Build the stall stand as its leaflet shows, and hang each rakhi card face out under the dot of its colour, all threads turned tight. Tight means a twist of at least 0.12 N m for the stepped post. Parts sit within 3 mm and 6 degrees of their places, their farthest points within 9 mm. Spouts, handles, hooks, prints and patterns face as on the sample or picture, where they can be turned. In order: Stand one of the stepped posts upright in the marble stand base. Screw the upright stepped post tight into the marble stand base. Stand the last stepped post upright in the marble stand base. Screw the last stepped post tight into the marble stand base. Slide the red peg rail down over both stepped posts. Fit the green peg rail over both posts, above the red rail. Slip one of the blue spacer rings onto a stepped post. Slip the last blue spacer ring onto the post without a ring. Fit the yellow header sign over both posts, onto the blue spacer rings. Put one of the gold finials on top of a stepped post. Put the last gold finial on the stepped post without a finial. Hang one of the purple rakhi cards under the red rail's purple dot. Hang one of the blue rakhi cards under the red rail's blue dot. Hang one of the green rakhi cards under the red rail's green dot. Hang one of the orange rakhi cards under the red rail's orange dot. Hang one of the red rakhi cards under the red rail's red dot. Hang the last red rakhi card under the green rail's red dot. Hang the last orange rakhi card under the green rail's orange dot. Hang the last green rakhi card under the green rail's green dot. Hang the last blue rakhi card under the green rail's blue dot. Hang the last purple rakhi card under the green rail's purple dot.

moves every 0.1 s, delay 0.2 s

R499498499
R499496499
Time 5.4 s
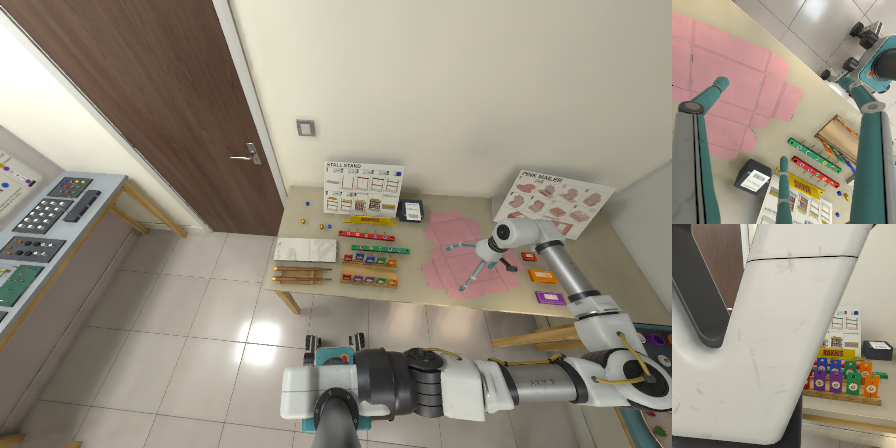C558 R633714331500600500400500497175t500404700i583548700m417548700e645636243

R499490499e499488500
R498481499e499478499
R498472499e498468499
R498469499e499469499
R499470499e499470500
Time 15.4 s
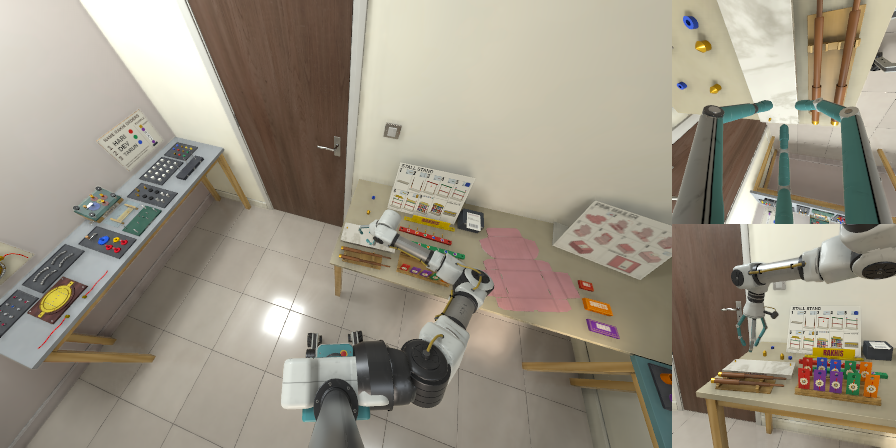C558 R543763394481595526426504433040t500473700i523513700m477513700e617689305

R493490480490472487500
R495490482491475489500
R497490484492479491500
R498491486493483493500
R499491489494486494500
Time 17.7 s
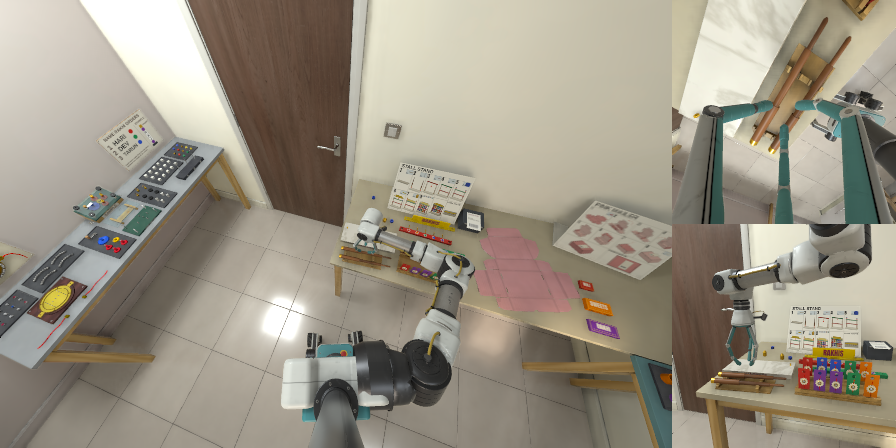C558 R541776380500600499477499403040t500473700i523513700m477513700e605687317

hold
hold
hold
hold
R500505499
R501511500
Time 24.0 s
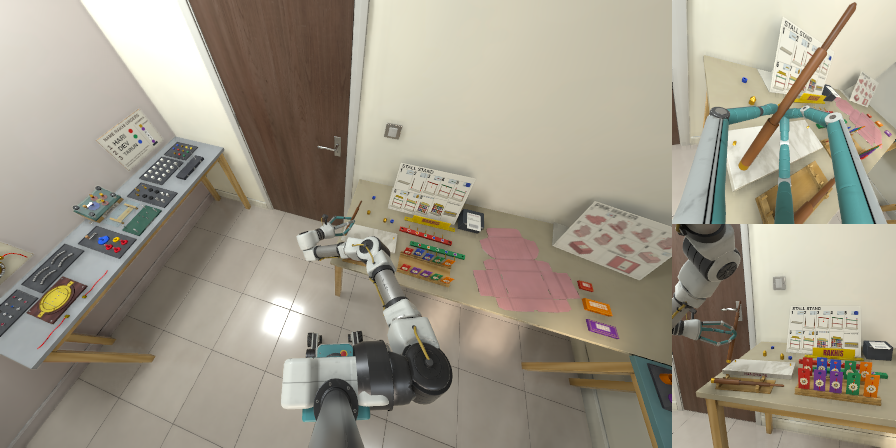C558 R524754413579525556558500419007t500483698i502504698m494504697e535687333

R491505512509491490500e489531483
R493507508507493493500e489528484
R496506504
R498503501502498498500
hold
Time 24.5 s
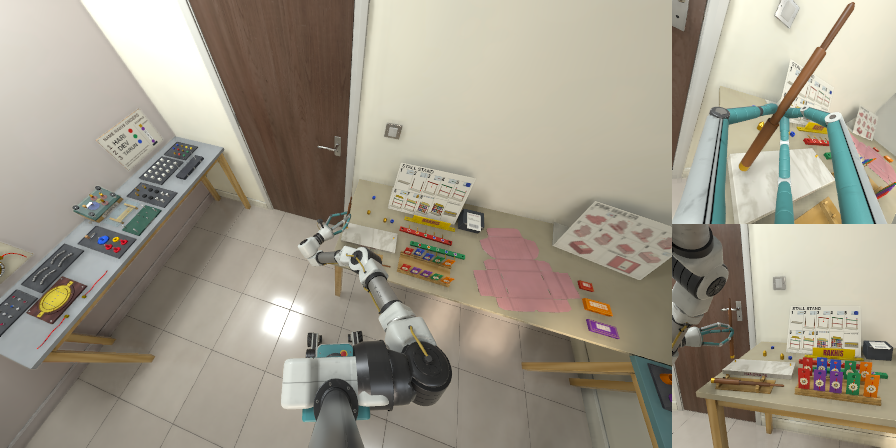C558 R520752420572502570570500428007t500483698i502504698m495504697e529698327

hold
hold
hold
Rt499527489i476473483
R500498498
hold
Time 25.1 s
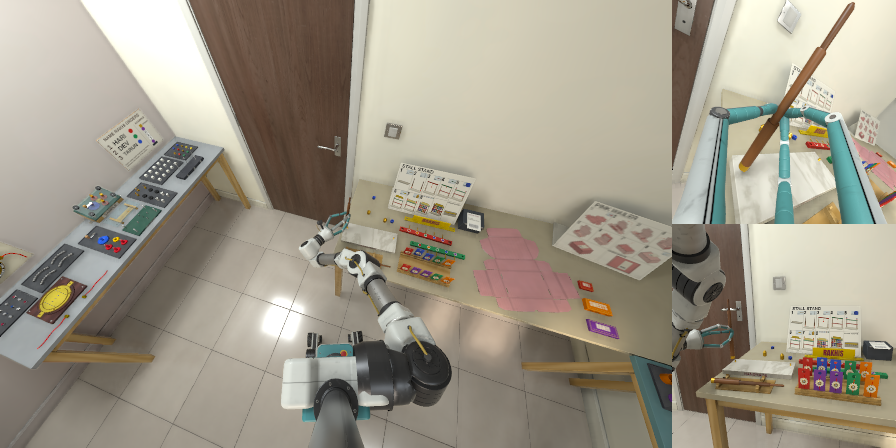C558 R519754421570500571571500430007t500483698i502504698m495504697e528700326

hold
hold
hold
R502502501500500499500
R504505502499500498500e498511494
R505507503499500497500e498514490
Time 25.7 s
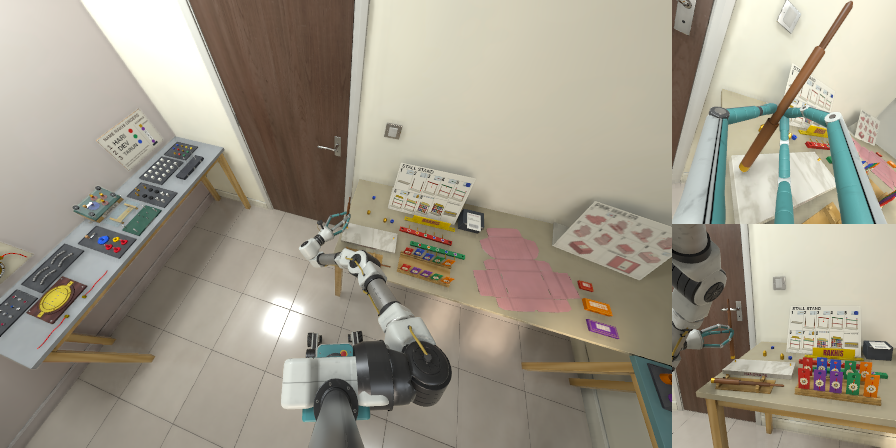C558 R520754421571500571571500429006t500482698i502504698m495504697e529700326

R503507502e496515489
R502506501t499528489i477473483e496513490
R500506499e496512490
R500504499e497510491
R500505498e497509491
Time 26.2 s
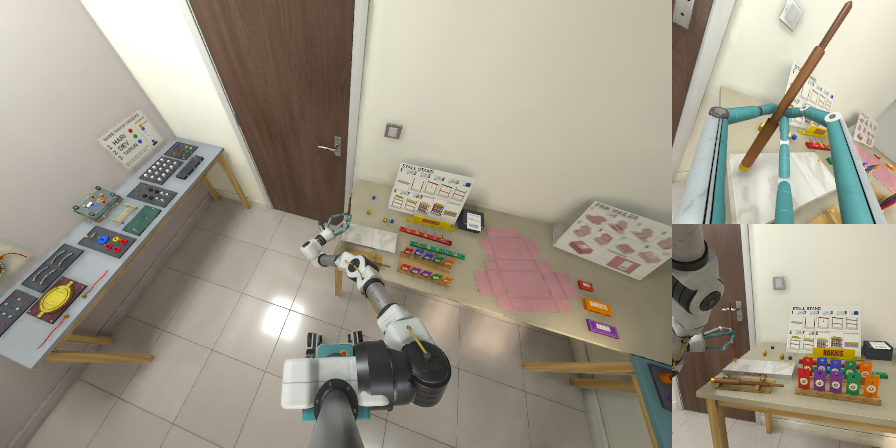C558 R521757423571499571571498429006t500482698i503503698m495504697e528704323

Re497507494
R500501499
hold
hold
hold
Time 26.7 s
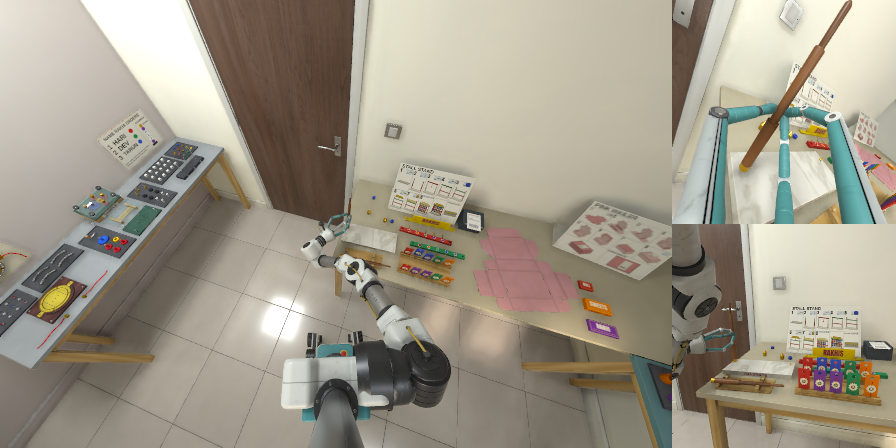C558 R521758423571499571571498429006t500482699i503503698m496503697e527707321

R500500499499500500500t499523491i478478486m522486488
Rt499514497i489483494m512492496
Rt499483506i521506507m479511508
Rt500456508i560531508m454526510
Rt500439503i572540502m427541503
Rt500447498i558537495m451528499
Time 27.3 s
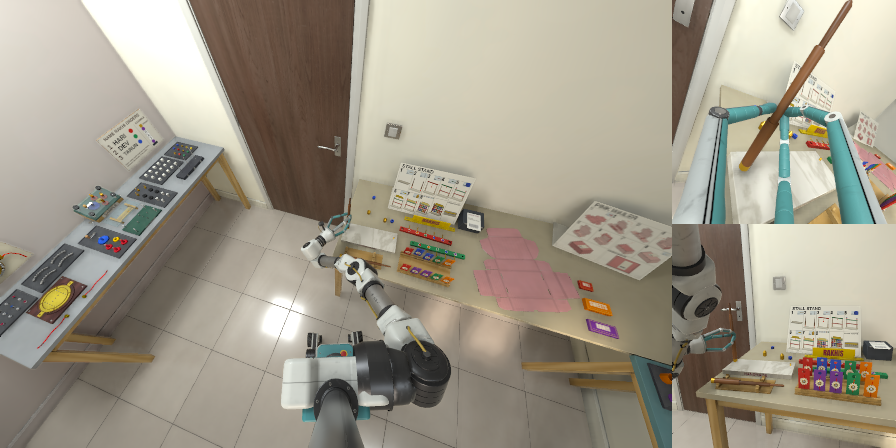C558 R521758423571499571571497429009t500480700i505504699m494504698e527707321

Rt500464493i529519492m464520492
Ri512508496
hold
Rt500501499i499500499m501500499
R500496499498501502500t500508500i493496500m508496500
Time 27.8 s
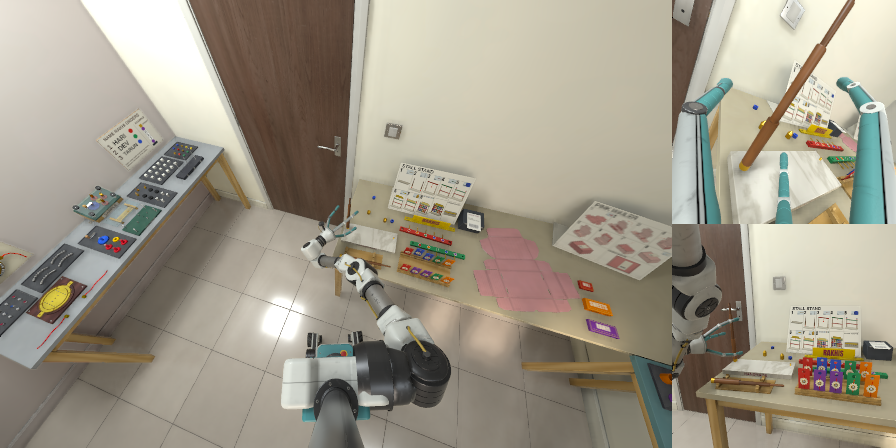C558 R521758423571499571571497429175t500406700i582547700m420546701e527707321

R499493499496502504500t500512500i490494500m511494500e508492507
R500488500493504508500t500512500i490494500m510494500e513485513
R500485501490505510500t500512500i491495500m510494500
R500480502488507513500t500512500i491495500m510494500
R500479502487508515500t500512500i491495500m510494500
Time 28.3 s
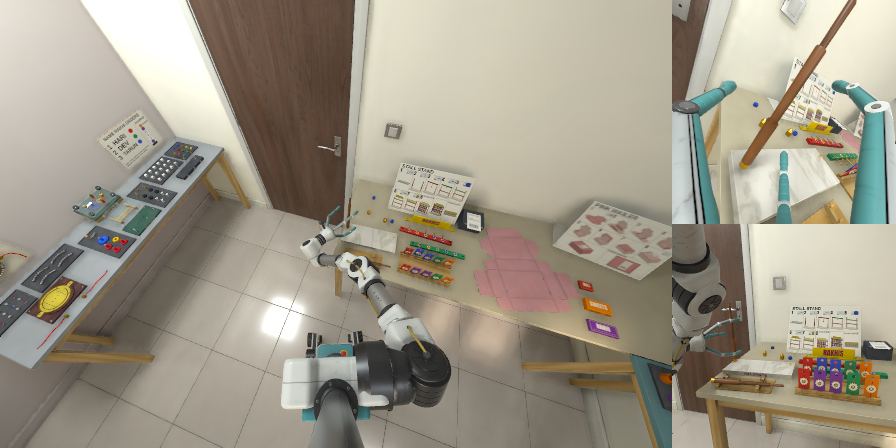C558 R522758422572505569570497428154t500417700i573542700m428541700e529705323

R500478502486508517500t500512500i491494500m510494500
R500479502486508517500t500512500i491494500m510494500
R501479502487509518500t500512500i490494500m510494500
R501481502487509518500t500512500i490495500m510494500
R502482503487509519500t500512500i490495500m510494500
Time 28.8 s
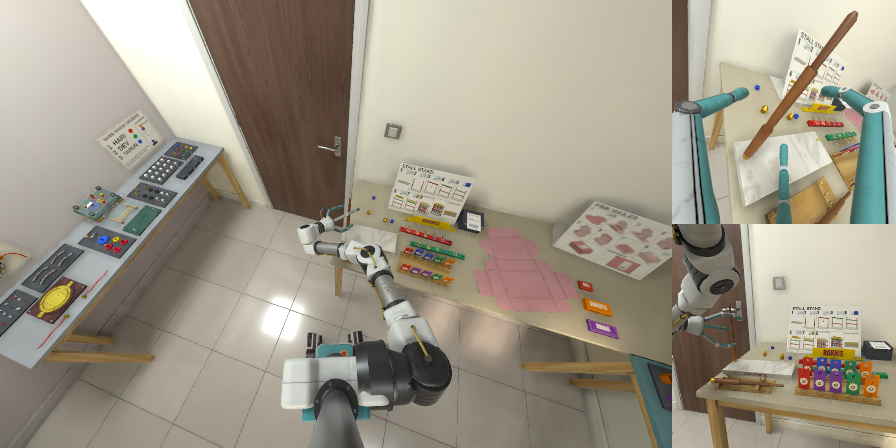C558 R522752423574533558562497422118t500436700i559534700m444532700e537694331

R502483503488508519500t500512500i490495500m510494500
R503484502488508519500t500512495i490494500m510494499
R502485502489508519500t500512484i490494499m511494489
R502486501489509520500t500512473i490494488m511494479
R502488501490509520500t500511474i490494479m510494471
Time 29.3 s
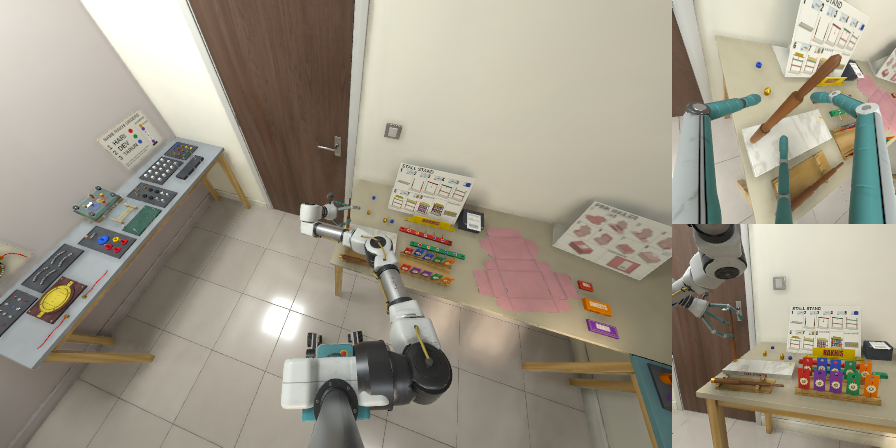C558 R523747423568561541553498415081t500456699i543525700m460523699e542685335

R502489501490509520500t500511484i490494471m508495479
R502491500491508520500t500511494i491495479m508496489
R502491500492508521500t500506499i491495489m508496497
R502492500492508521500t500505500i492495497m505497499
R501494500492509521500i495497499m504498499
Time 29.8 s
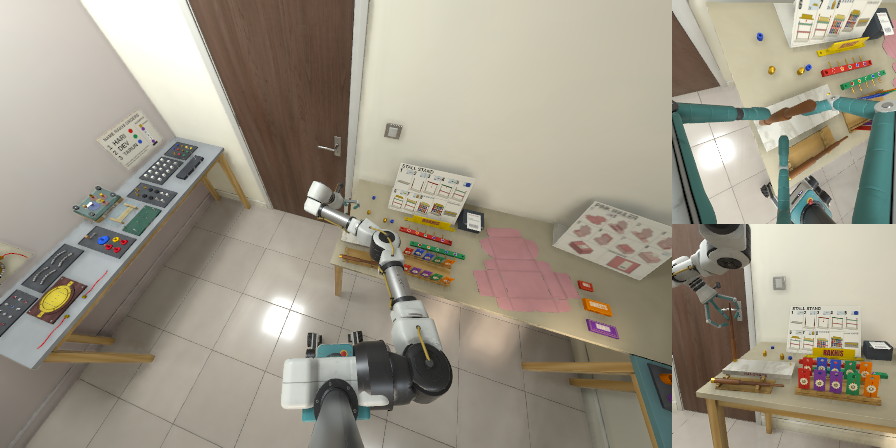C558 R523744423551583522542498409041t500475668i525515670m477513668e546679337

R500495501493509521500t500501499i499499499m501499499
R500497501494509521500t500504498i496498498m505497498
R500498502494508521500t500507496i493496496m508495496
R500499502495507519500t500509496i491495495m510494495
R499500501496506517500t500498502i502501502m497502502
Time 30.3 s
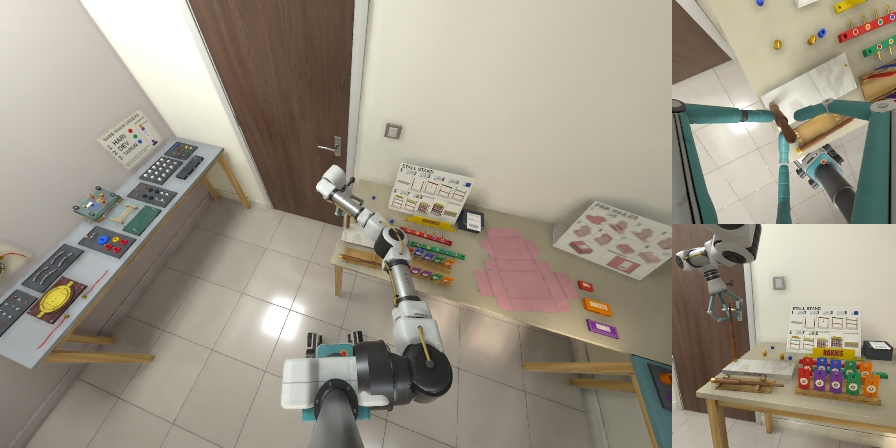C558 R522743423525596508531499405027t500480667i518510667m483510667e551676338

R499500500497505513500t500495503
R499499499498504510500t500493503
R499499499t500498501
R498499499500501503500
hold
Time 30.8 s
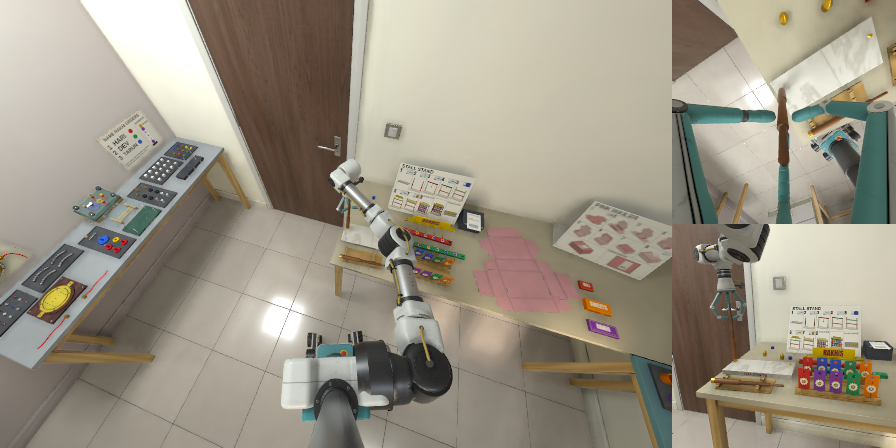C558 R520744423503600500523500403026t500480668i517510667m484509667e554676338

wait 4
R499499498
hold
hold
R499499498500502500500t500506499i496498500m504498500
R500499498500503500500
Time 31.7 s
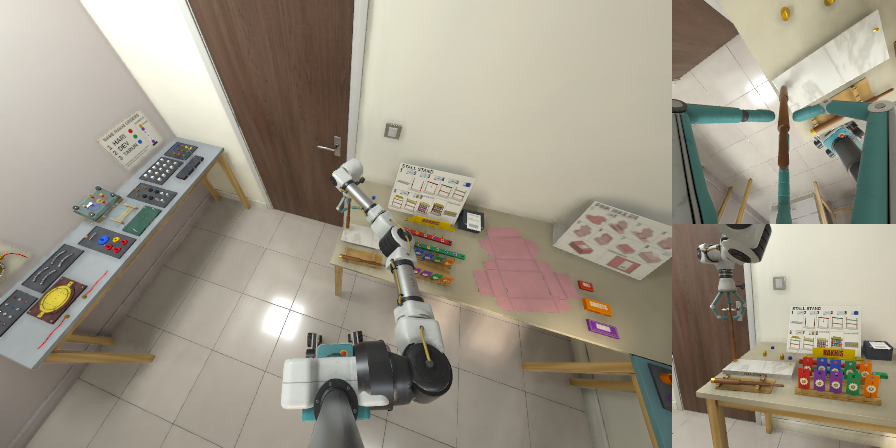C558 R519744423500600500522500402027t500480668i517510667m483510667e555676338

R500499498500503500500t500505500i496498500m504498500
R500498498t500504500i496497500m504497500
R500498498t500501499i499499499m501499499
Rt500503498i497498498m503498498
Rt500505496i494497496m505497496
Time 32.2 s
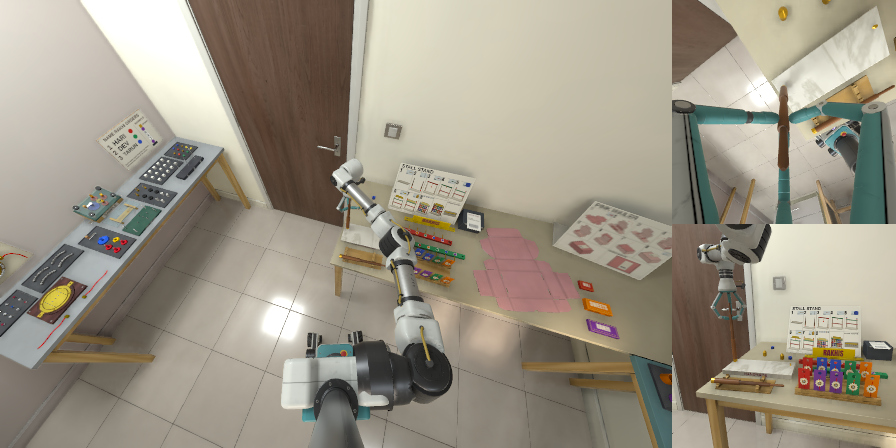C558 R520744423500600500519500402014t500487668i512507667m489507667e555676338

Rt500507496i493496496m507496496
R499498498500512500500t500507497i493496497m507496497
R499498498500533500500t500507497
R499498498501552500500
R500498498501563500500e496504500
R500498497500567500500
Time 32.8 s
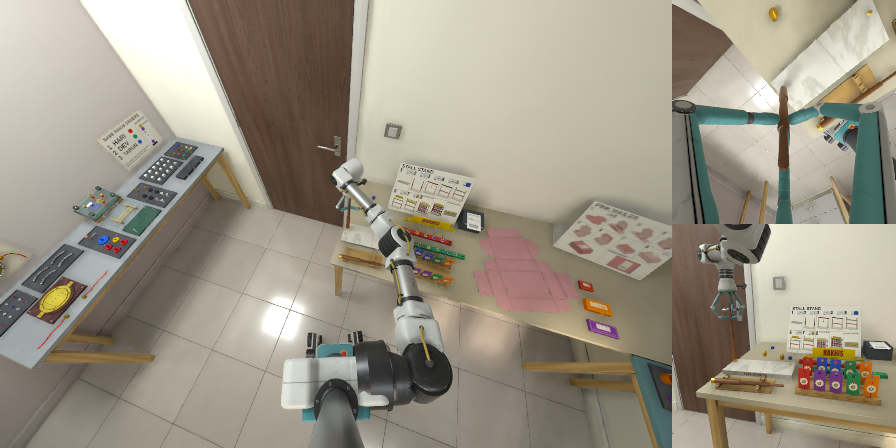C558 R520744423500600500499500400011t500488667i510505666m491506666e555676338

R500499497500569500500
R499499497500570500500
R499499497500570500500
R500499497500569500500
R500499497500569500500
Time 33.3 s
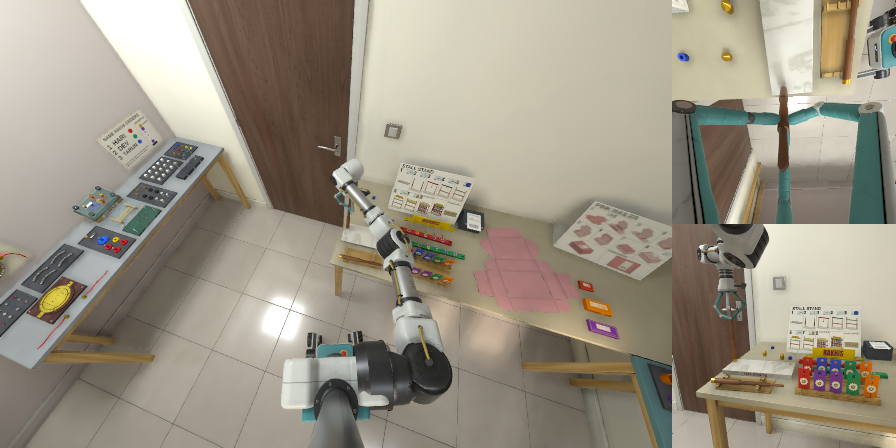C558 R520744423500600500417500444010t500488667i510505666m490506666e554679337

R500499497500569500500
R500499497500569500500e491503500
R500499497500569500500m506494496
R500499497500569500500
R499499497500569500500
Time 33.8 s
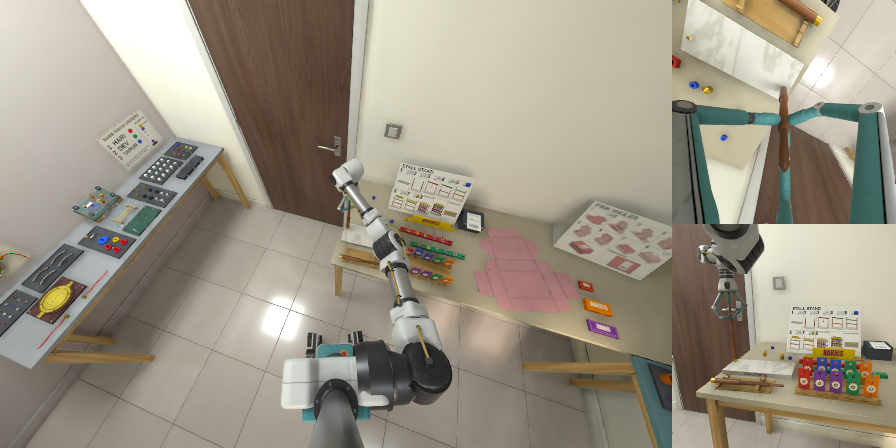C558 R520744423500600500407500538011t500489666i510506666m490507666e550682336

R499499497500569500500
R499499497500569500500
R500499497500569500500
R499499497500569500500e489501499
R499499497500569500500
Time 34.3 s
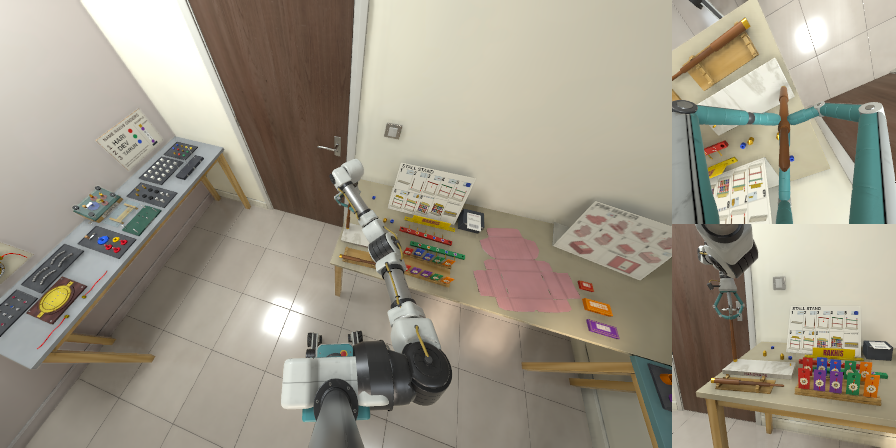C558 R520744423500600500490500600011t500489666i510506667m490507666e546685335

R499499497500569500500
R499499497500569500500
R499499497500569500500
R499499497500569500500t500505497i492497496m505493496
R499499497500569500500
